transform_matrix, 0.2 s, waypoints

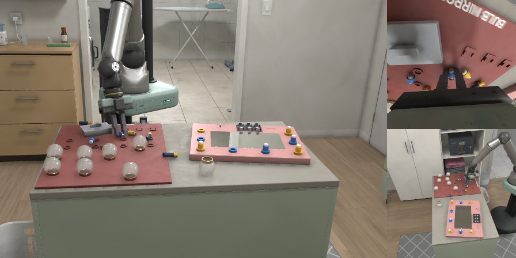R 455 -309 25, 34 -4 -94, 12 99 0, 16. Base. Camera 1679 -988 563, -72 60 -35, 63 78 3
matrix: -0.932 0.124 0.342 0.455 0.117 0.992 -0.042 -0.309 -0.344 0.001 -0.939 0.025; gripper: 0.016
base: 0.000 0.000 0.000

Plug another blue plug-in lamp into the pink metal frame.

matrix: -0.931 0.133 0.340 0.457 0.131 0.991 -0.028 -0.308 -0.341 0.018 -0.940 0.041; gripper: 0.000
